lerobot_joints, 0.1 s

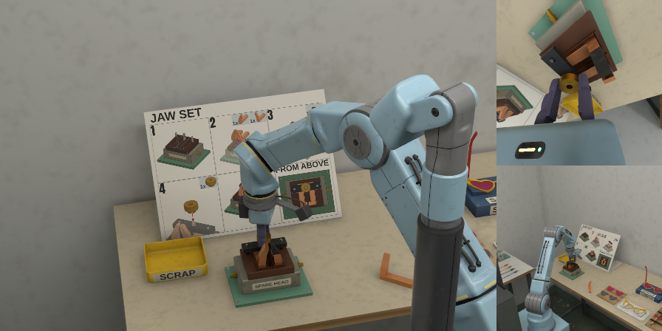R joints -26 38 4 87 -21 65 -55, 558 272 924, 0 0 -100, -93 38 0, 27. Torso joints 464. Base. Camera -778 531 1877, 85 -15 -50, -20 -98 -4
{"j1.pos": -26.1, "j2.pos": 38.2, "j3.pos": 4.1, "j4.pos": 86.8, "j5.pos": -20.6, "j6.pos": 64.8, "j7.pos": -54.6, "grip.pos": 37, "t1.pos": 463.8, "forward.pos": 0.0, "left.pos": 0.0, "turn_left.pos": 0.0}

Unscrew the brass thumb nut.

{"j1.pos": -20.6, "j2.pos": 38.1, "j3.pos": 11.5, "j4.pos": 87.9, "j5.pos": -25.8, "j6.pos": 65.1, "j7.pos": -78.8, "grip.pos": 0, "t1.pos": 463.7, "forward.pos": 0.0, "left.pos": -0.1, "turn_left.pos": 0.0}
